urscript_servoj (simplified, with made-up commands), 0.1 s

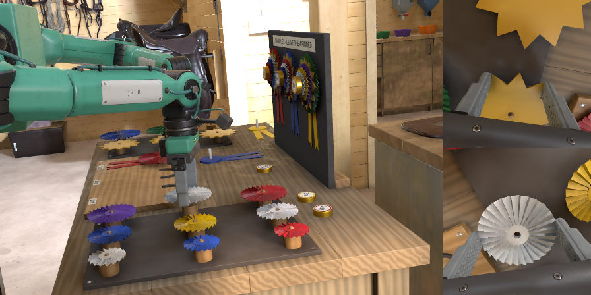R joints 64 77 -75 115 80 -83 54, 475 -424 942, 0 0 -100, -27 -96 0, 92. L joints 75 46 -89 112 -103 85 -114, 524 191 925, 0 0 -100, 0 -100 0, 64. Torso joints 686. Base. Camera 401 -1429 1281, 14 96 -24, 98 -17 -8
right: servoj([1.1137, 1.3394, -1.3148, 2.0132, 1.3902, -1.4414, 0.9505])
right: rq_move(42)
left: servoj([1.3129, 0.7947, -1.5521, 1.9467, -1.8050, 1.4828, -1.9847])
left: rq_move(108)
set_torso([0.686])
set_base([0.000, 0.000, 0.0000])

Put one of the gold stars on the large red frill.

right: rq_move(53)
left: servoj([1.3162, 0.7954, -1.5501, 1.9472, -1.8005, 1.4870, -1.9856])
left: rq_move(122)
set_base([0.000, 0.000, -0.0004])
